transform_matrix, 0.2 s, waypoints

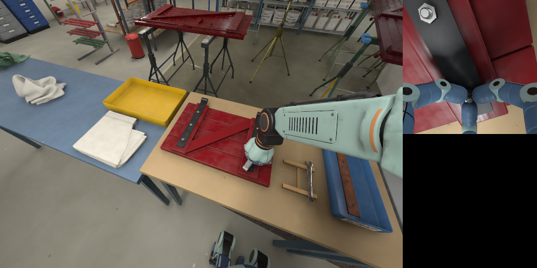R 347 181 47, 0 0 -100, -72 -70 0, 8, tips 0 -12 132, 10 6 131, -10 5 132. Base. Camera 40 244 582, 52 27 -81, 46 -89 0
matrix: 0.697 -0.717 -0.004 0.347 -0.717 -0.697 0.000 0.181 -0.003 0.003 -1.000 0.047; gripper: 0.008; thumb: 0.000 -0.012 0.132; index: 0.010 0.006 0.131; middle: -0.010 0.005 0.132
base: 0.000 0.000 0.000

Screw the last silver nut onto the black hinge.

matrix: 0.705 -0.709 -0.007 0.346 -0.709 -0.705 0.001 0.181 -0.005 0.005 -1.000 0.046; gripper: 0.000; thumb: 0.000 -0.009 0.130; index: 0.006 0.003 0.128; middle: -0.005 0.003 0.128
